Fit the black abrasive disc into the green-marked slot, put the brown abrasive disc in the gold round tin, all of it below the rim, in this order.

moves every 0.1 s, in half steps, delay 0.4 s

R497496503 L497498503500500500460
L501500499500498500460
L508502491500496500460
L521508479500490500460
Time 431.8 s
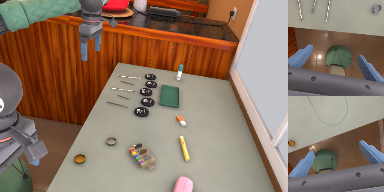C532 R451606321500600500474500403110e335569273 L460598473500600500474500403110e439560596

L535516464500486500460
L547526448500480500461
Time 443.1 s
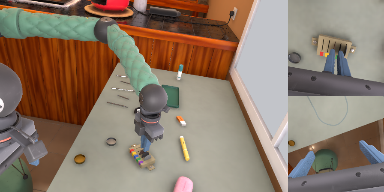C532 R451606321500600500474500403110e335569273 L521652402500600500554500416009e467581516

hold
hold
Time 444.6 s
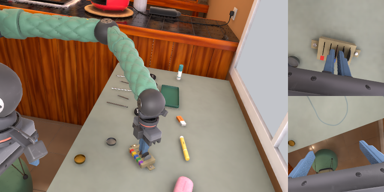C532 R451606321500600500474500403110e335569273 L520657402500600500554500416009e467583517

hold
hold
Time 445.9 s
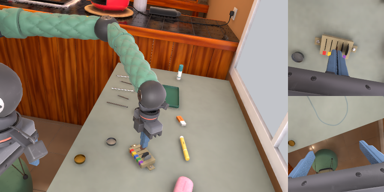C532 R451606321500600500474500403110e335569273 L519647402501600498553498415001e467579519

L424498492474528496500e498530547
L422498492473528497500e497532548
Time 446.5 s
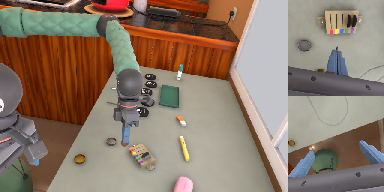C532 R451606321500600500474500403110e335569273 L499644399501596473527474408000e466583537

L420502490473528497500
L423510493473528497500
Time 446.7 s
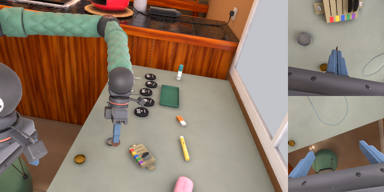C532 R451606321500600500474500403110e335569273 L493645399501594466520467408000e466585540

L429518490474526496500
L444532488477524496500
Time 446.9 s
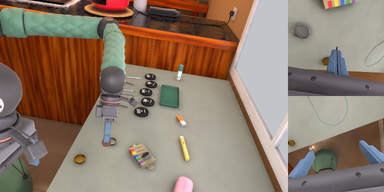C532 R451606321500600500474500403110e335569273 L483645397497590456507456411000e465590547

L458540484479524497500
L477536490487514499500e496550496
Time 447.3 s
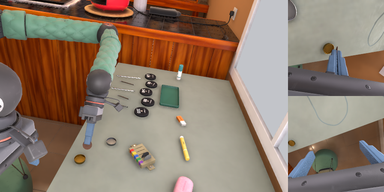C532 R451606321500600500474500403110e335569273 L469648395491581443491442419000e463598552

hold
hold
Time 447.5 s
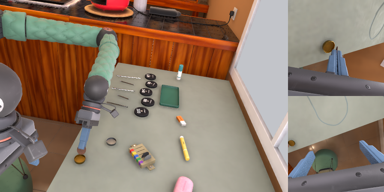C532 R451606321500600500474500403110e335569273 L466653393487577438484437424000e463605553

hold
L497506500
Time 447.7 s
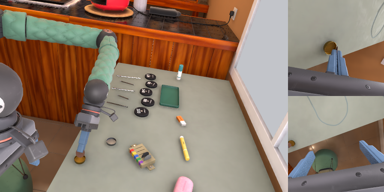C532 R451606321500600500474500403110e335569273 L465655393486577437484436425000e462607553

L496512499
L496514499
L497512497
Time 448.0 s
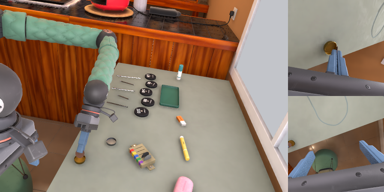C532 R451606321500600500474500403110e335569273 L465655393486577437484436425000e462607553

L497510497
L497506497
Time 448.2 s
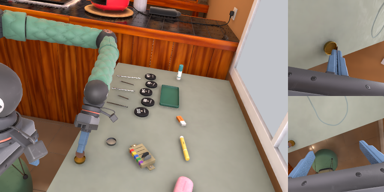C532 R451606321500600500474500403110e335569273 L465656393486577437484436425000e462608553

L499502499
hold
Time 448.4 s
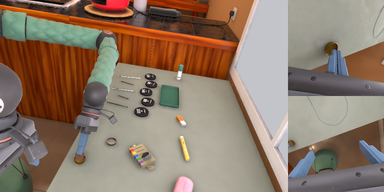C532 R451606321500600500474500403110e335569273 L465658392486577437484436425000e462609552

L499498501
hold
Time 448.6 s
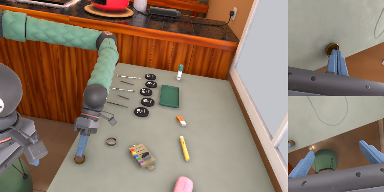C532 R451606321500600500474500403110e335569273 L465659392486577437484436425000e462610552

hold
L499498501499500499510
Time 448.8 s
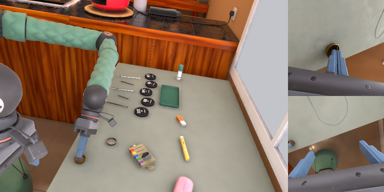C532 R451606321500600500474500403110e335569273 L464660391486577437484436425000e462610552

L499498501499500499508
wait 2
L497496503
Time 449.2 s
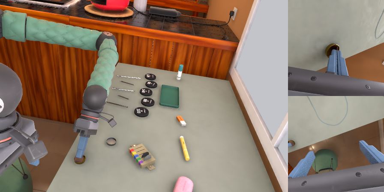C532 R451606321500600500474500403110e335569273 L464660391486577437484436425000e462610552

L499494504
L500492508
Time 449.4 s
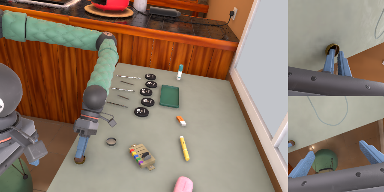C532 R451606321500600500474500403110e335569273 L465660391487576437483436425010e462610552

L500492508
L501492511
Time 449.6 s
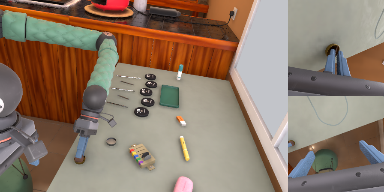C532 R451606321500600500474500403110e335569273 L465660391487576437483436425006e462610552

L499490513
L501488514
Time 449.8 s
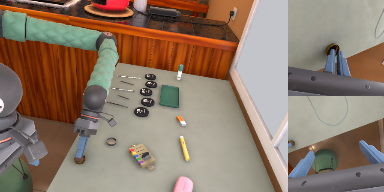C532 R451606321500600500474500403110e335569273 L465660392487576437483436425006e462610553

L502488515
L502488515
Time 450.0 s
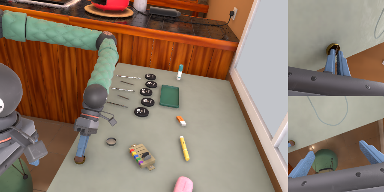C532 R451606321500600500474500403110e335569273 L465659392487576437483436425006e462610553

L502482518
L503472521e499486510
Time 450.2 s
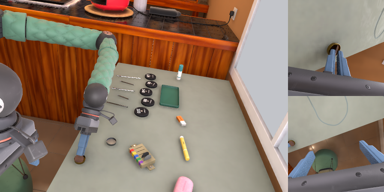C532 R451606321500600500474500403110e335569273 L465658394487576437483436425006e462609555

L504462528
L505452531500500500540
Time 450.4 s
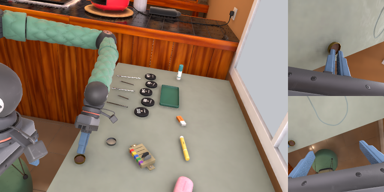C532 R451606321500600500474500403110e335569273 L465657395487576437483436425006e461609555

L505444534500500500540
L505440531500500500540
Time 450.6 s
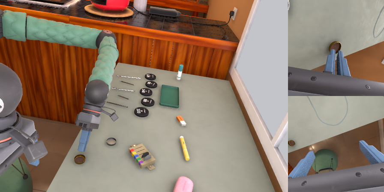C532 R451606321500600500474500403110e335569273 L466655397487576437483436425006e461607558

L506448527500500500540
L501456520500500500540
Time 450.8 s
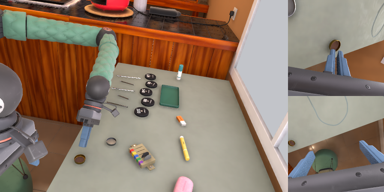C532 R451606321500600500474500403110e335569273 L467651400487576437483436425006e460605561

L499472513501500501540
L500480508500500500540
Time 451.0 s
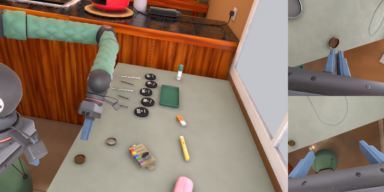C532 R451606321500600500474500403110e335569273 L467645403487577437483436425018e459602564

L500490506500500500523
hold
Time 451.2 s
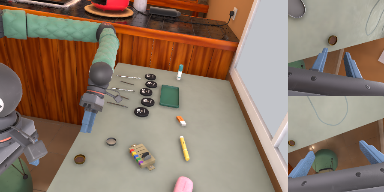C532 R451606321500600500474500403110e335569273 L468641405487576437483436425047e459601565

hold
hold
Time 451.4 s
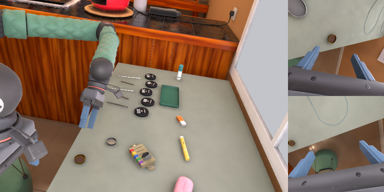C532 R451606321500600500474500403110e335569273 L468638407487577437484436425087e459600566

hold
hold
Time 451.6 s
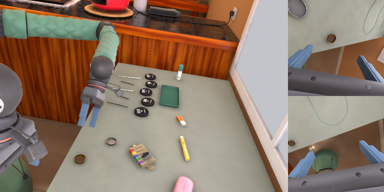C532 R451606321500600500474500403110e335569273 L468637407487577437484436425110e459599567

hold
L497498500
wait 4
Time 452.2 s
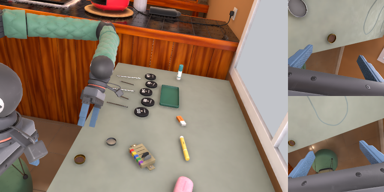C532 R451606321500600500474500403110e335569273 L468637407487577437484436425110e459599567

hold
hold
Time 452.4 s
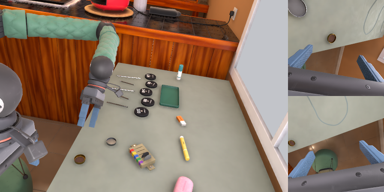C532 R451606321500600500474500403110e335569273 L468637407487577437484436425110e459599567

hold
hold
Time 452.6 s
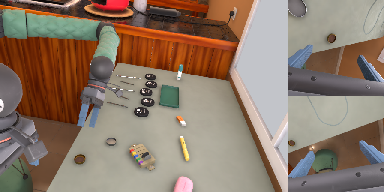C532 R451606321500600500474500403110e335569273 L468637407487577437484436425110e459599567

hold
hold
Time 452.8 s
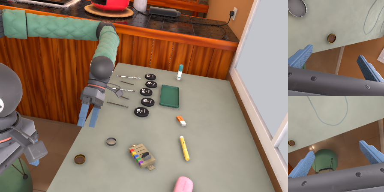C532 R451606321500600500474500403110e335569273 L468637407487577437484436425110e459599567

hold
hold
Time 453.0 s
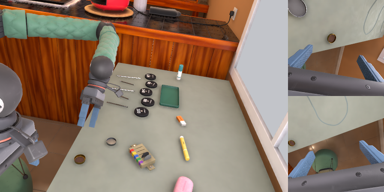C532 R451606321500600500474500403110e335569273 L468637407487577437484436425110e459599567

done
